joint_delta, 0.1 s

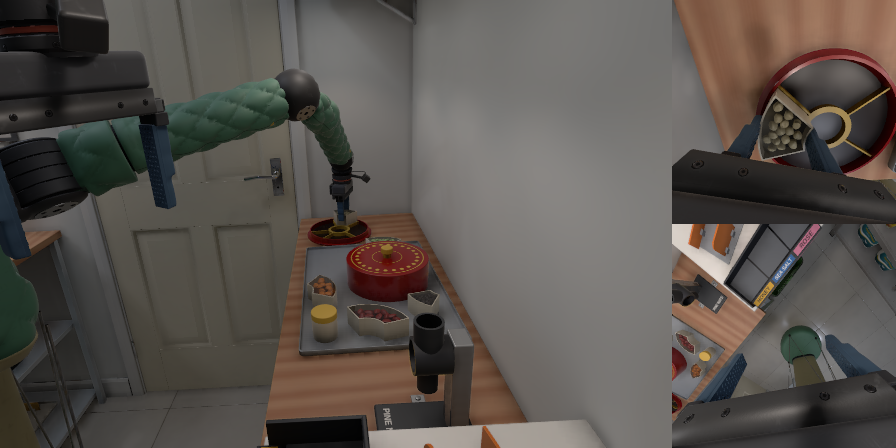R joints 113 22 -85 104 -66 97 -96, 637 81 1306, 0 0 -100, 0 -100 0, 110. L joints 118 58 108 69 57 58 -97, 158 1134 891, 0 0 -100, 30 -95 0, 58. Torso joints 688. Base. Camera 983 -77 1411, -54 76 -35, 82 56 -5

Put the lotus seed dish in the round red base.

R500501500500500500500500 L496503508498499494501491 B500500500
